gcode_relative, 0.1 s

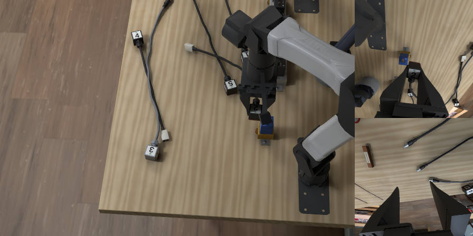R 400 -292 119, -1 0 -100, -1 100 0, 75. L 206 213 132, 1 1 -100, 100 -5 1, 27. Camera 272 926 1281, 8 -51 -86, -100 -8 -5

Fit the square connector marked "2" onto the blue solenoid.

T2 G91 G1 X-11.7 Y-4.8 Z-5.8 A0.6 B0.7 C0.2 S17.4
